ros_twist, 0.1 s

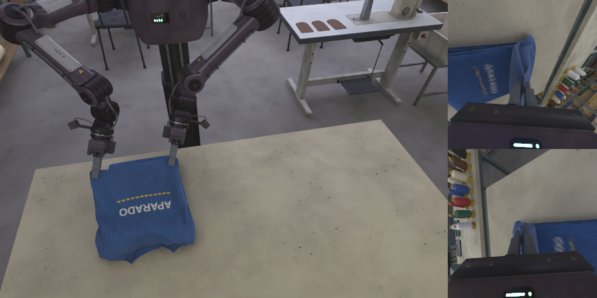R 568 -307 230, 53 -33 -78, -83 -2 -55, 8. L 562 -64 230, 53 -33 -78, 83 2 56, 8. Base. Camera 1247 -9 1000, -67 12 -73, 18 98 -1

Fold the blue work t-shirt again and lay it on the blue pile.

right_twist: {linear: {x: -0.045, y: 0.004, z: -0.041}, angular: {x: 0.00, y: 0.00, z: 0.00}}
right_gripper: {position: 0.008}
left_twist: {linear: {x: -0.054, y: 0.001, z: -0.040}, angular: {x: 0.00, y: 0.00, z: 0.00}}
left_gripper: {position: 0.008}
cmd_vel: {linear: {x: 0.000, y: 0.000}, angular: {z: 0.00}}
